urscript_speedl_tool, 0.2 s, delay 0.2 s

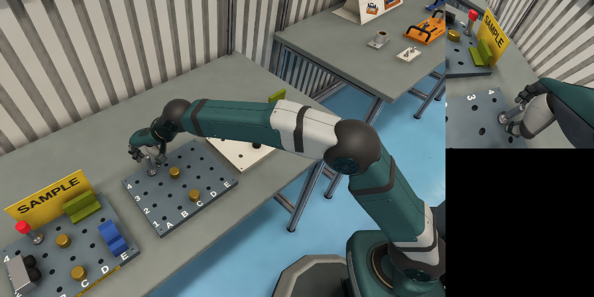R -207 651 507, -1 100 1, -92 -2 39, 45, tips 15 17 124, 23 77 126, 7 77 125. Base. Camera 733, 0 76 65, 100 -1 0

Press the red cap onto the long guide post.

speedl(in_tool([-0.145, -0.143, -0.055, 0.00, 0.00, 0.21]), a=5)
rq_move(136)
set_thumb([0.000, 0.000, 0.000])
set_index([0.000, 0.000, 0.000])
set_middle([0.000, 0.000, 0.000])
set_base([0.000, 0.000, 0.00])
